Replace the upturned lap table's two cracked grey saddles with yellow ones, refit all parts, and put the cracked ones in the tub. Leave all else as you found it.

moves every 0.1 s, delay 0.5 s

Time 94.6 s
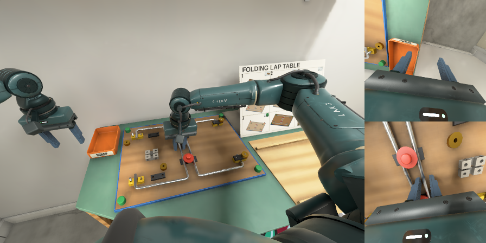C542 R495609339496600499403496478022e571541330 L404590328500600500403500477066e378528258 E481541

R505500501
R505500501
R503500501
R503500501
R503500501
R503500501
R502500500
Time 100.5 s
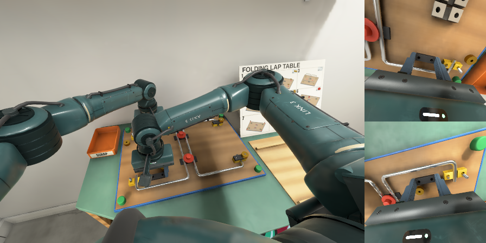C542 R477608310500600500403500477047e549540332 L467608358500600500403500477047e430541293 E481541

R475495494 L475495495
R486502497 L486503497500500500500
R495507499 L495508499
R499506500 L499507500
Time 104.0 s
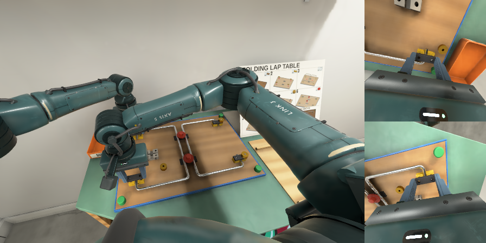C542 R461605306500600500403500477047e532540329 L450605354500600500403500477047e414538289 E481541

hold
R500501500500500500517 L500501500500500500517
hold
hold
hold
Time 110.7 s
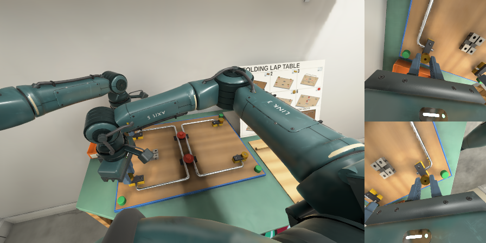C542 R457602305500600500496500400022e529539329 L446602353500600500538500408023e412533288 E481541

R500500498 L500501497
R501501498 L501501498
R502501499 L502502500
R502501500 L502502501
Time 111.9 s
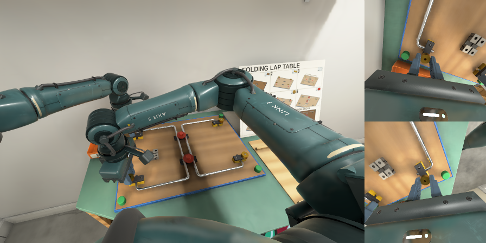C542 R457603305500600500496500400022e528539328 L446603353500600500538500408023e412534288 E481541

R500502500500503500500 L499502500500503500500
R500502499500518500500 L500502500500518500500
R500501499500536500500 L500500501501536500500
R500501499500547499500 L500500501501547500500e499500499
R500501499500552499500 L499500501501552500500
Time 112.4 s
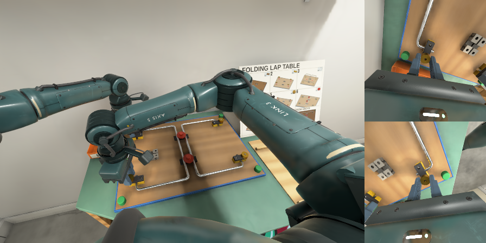C542 R457603305500600500496500400022e528540328 L446604353500600500538500408023e412534288 E481541

R500501499501554499500 L499500501501554500500
R500501499501554499500e500499500 L500500501501554500500
R500501499500555500500 L500500500501555500500
R500501499500554500500e500501500 L500500500501554500500e500501500
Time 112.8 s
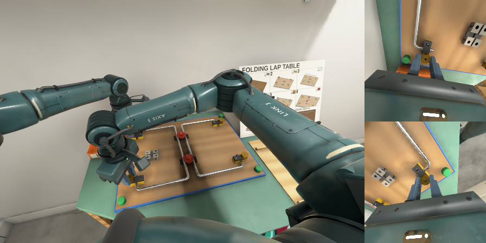C542 R457604305500600500460500408022e528540328 L446604353500600500502500400023e412535288 E481541

R499501499500554499500 L500500500501555500500
R499501499500554499500 L500500500501555500500
R499501500501555499500 L500500500500555500500e500501500
R499501500501555499500 L499500500500554500500
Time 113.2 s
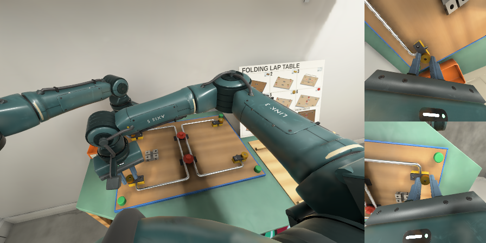C542 R457604305500600500406500467022e528541328 L446605353500600500428500430023e411537288 E481541

R499501500500555500500 L499500500501555500500
R499501500500554500500e500502500 L499500500501554500500e499500500
R500501500501554500500 L499500500500554500500
R500500500501555500500 L499500500500554500500
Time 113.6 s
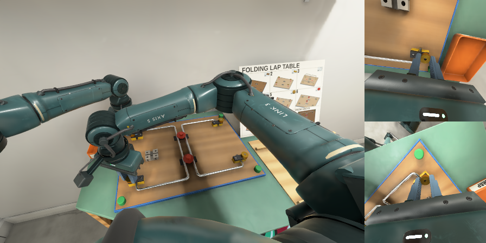C542 R457604305500600500412500547022e528541328 L446604354500600500400500506023e411538288 E481541

R500500500500556499500 L499500500501555500500e499500500
R500500500500555499500 L499500500501555500500
R500500500501555499500 L499500500501555500500
R500500500501554499500 L499500500501554500500e500500501
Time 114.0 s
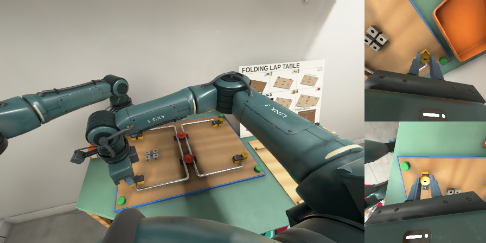C542 R457604305500600500475500597022e528541328 L447604354500600500437500577023e411538288 E481541

R500500500501554499500 L499500500501554501500
R500500500501554499500 L500500500501555501500
R500500500501554499500 L500500500501555500500e499500499
R500500500500554499500 L500500500501554500500
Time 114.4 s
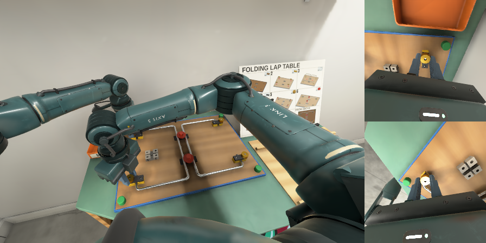C542 R457604305500600500556501583022e529542328 L447604353501600500515500599023e411539287 E481541

R501500500500550499500 L499500499501550500500
R501500500500543499500 L499500499500543500500
R501500500500526499500 L499500499500525500500
L499500499500508500500
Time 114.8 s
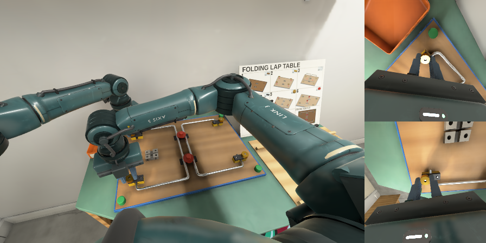C542 R457604305500600500599500516022e529543328 L446604353500600500583500555022e411539287 E481541

R501500500500501499500
hold
R501500500500499499515 L499500499499499500515
R500500500500495499512 L499500500499494500512e501495500
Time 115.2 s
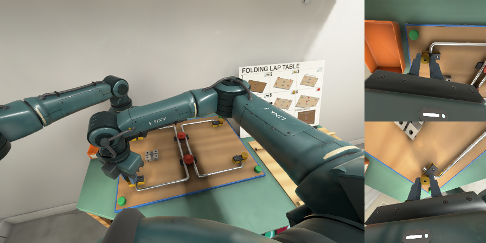C542 R457605305499600500586500449022e529545328 L447605353500600500599500490022e411541287 E481541

R499500500500487500500 L500499500500486500500
R499499500500469500500 L500499500500470500500
R500499500500454500500 L500499500500454500500
R500500500500448500500 L500500500499447500500
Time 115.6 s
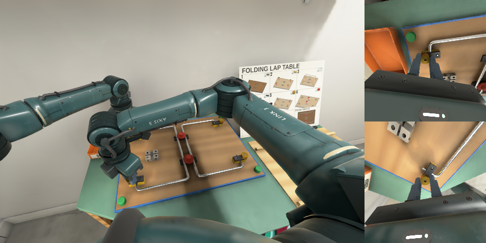C542 R457605305499600500585500447022e529545328 L447605353500600501599500487023e411541287 E481541

R500500500500446500500 L501500500499446500500e502497501
R500500500499446500500 L501501500500446500500
R500500499499446501500 L500500500500446500500
R500500499499445501500 L499500500499445500500
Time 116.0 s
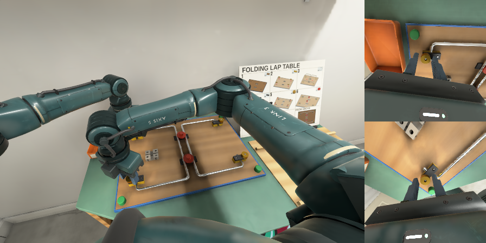C542 R457604305500600500598500479034e529543328 L446604353500600500598500521034e411539287 E481541

R500500500500445500500 L500500500499445500500e501496501
R500500500500445500500 L501500500500445500500
R500500500499445501500 L500499500500445500500
R500500500499445501500 L500500500499445500500
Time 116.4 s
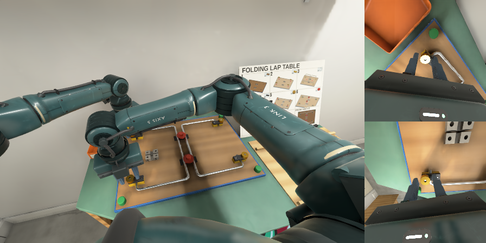C542 R457604305500600500583500556034e529543328 L446604353500600500551500586034e411539287 E481541

R500500500500445500500 L500501500499446500500e501498501
R500500500500446500500 L500500500500446500500
R500500500499445500500 L500499500500445500500
R500500501499445500500 L500500500499445500500e500499500
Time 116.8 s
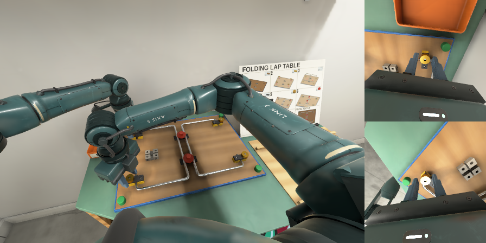C542 R457603305500600500514500599034e529541328 L446603353500600500471499596034e411538287 E481541

R500500501500446501500 L500501500499446500500
R500500500500446501500e500499500 L500500500500446500500e500496500
R500500500499446500500 L500500500500446500500
R500500500499446500500 L500499500500445500500
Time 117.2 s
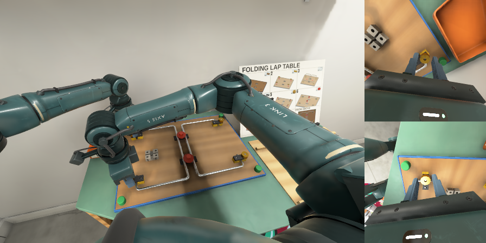C542 R457604305500600500436500577034e528541328 L446604353500600500410500543034e411538288 E481541

R500500500500446500500e500501500 L500500500499445500500e501497500
R500500500500445501500e499495500 L500500500499446500500
R500500499499445500500 L500500501500446500500
R500500500499446500500 L500500500500446500500e501496501
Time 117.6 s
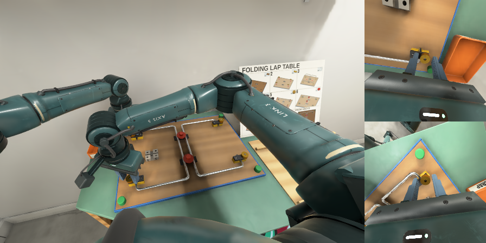C542 R457604305500600500400500505034e528541328 L446604353500600500407500463034e411537288 E481541

R500500500500447500500 L500500500500447500500
R500500500500458500500 L500500500500458500500
R500500500500472500485 L500501499500472500485
L499500500
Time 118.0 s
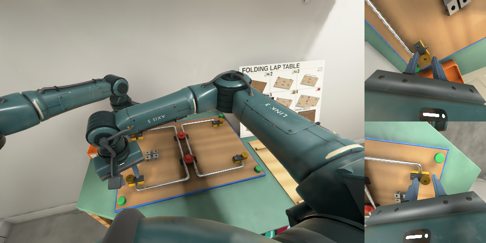C542 R457603305500600500429500430034e528539328 L446604354500600500465500407034e412536288 E481541

R500500500500503500500 L500500500500502500500
R500500500500521500500 L500500501500521500500
R500500500500537500500 L500500501500537500500e500501499
R500500500500547500500 L500500500501547500500
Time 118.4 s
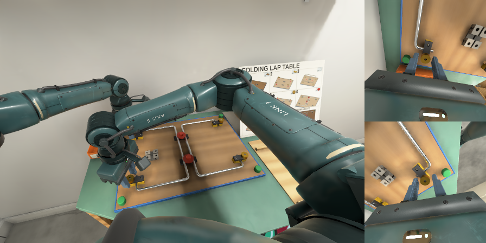C542 R457604305500600500490500400034e528539328 L446604353500600500533500405034e412535288 E481541

R500500500500551500500 L500500500501552500500e499501500
R500500500501554500500 L500500500500555500500
R500500500501555499500 L500500500500555500500
R500500500500555499500e498501500 L500500500500555500500e499500500
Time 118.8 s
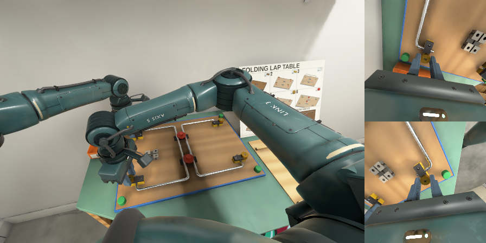C542 R457604305500600500475500403024e528539328 L446604353500600500518500402024e412536288 E481541

R500500500500554500500 L500500500500554500500
R500500500501554500500 L500500500501554500500
R500500500501554499500 L499500500501554499500e498501500
R500500500500555499500 L499500500500555500500
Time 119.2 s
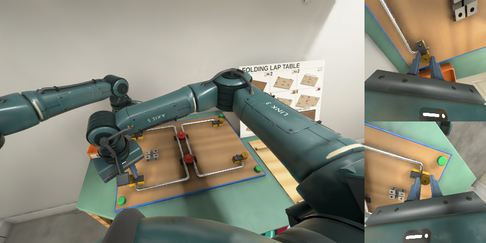C542 R457604305500600500414500449024e528539328 L446604353500600500443500418024e411537288 E481541

R500500500500555500500 L499500500500554500500
R500500500500554500500 L499500500500554500500
R500500500500554499500 L499500500501555500500e499499500
R500500500501555499500 L499500500501555500500
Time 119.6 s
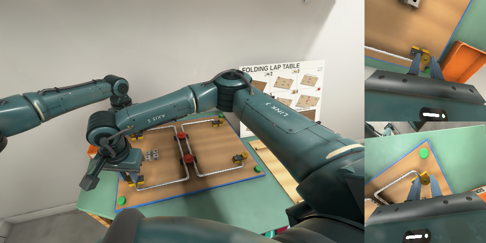C542 R457604305500600500404500529024e528540328 L447604353500600501401500486024e411537288 E481541

R500500500501555499500 L499500500501554501500
R500500500501555500500 L499500500501554501500
R500500500501554500500 L499500500501554500500e500499501
R500500500500554500500 L499500500501554500500
